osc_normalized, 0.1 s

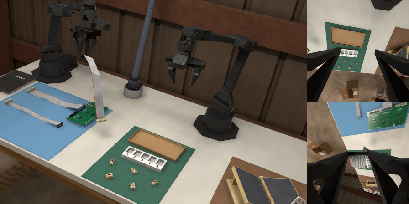R 356 -81 1133, 37 14 -92, -91 24 -33, 37. L 301 331 1101, 2 4 -100, -4 100 4, 66. Camera 1460 620 1692, -82 -28 -50, -39 92 12

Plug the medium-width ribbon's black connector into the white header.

[-0.021, -0.034, 0.016, 0.022, 0.060, -0.090, 0.03, 0.000, 0.000, 0.000, 0.000, 0.000, 0.000, -1.00]
